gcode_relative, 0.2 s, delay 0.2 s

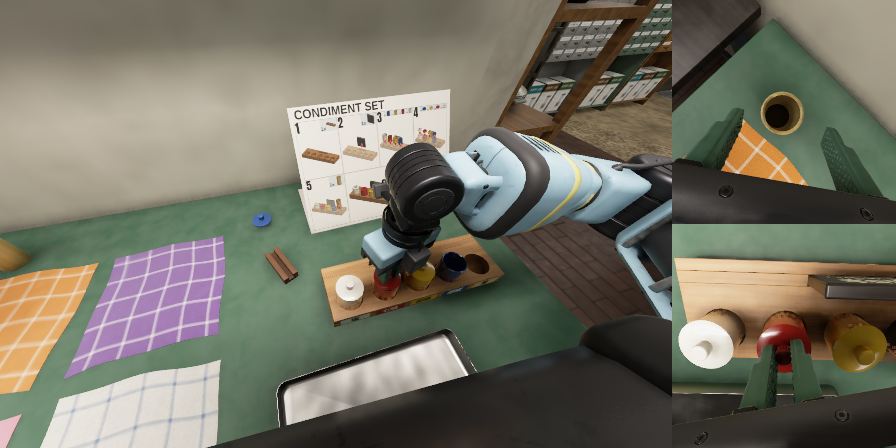R 391 -155 93, 1 0 -100, 31 -95 0, 14. L 630 656 150, 38 28 -88, 59 -81 0, 75. Base. Head -12 48. Camera 206 -16 463, 65 -14 -74, -21 -98 0

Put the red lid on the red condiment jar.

T1 G91 G1 X-0.1 Y0.0 Z-2.4 A0.0 B0.0 C0.0 S11.2
